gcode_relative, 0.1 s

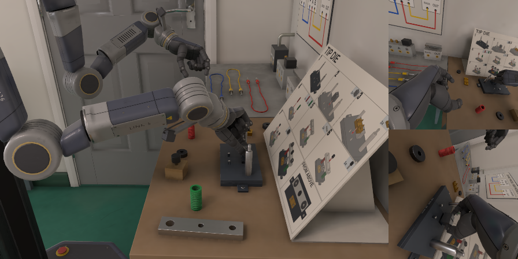R 580 -1 51, 61 0 -79, 0 100 0, 14, tips 16 26 124, 15 65 126, 6 45 62, -10 43 56, -22 42 51. L 448 289 154, 19 -72 -67, -97 -26 0, 31, tips 15 -15 124, 15 -78 125, 6 -44 74, -10 -40 66, -21 -39 60. Base. Camera 511 -722 468, -7 89 -45, 100 6 -3

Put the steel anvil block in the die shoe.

T1 G91 G1 X0.0 Y-0.7 Z0.0 A0.0 B-0.6 C0.0 S0.3
T2 G91 G1 X0.0 Y0.0 Z0.0 A0.0 B0.0 C0.0 S31.3
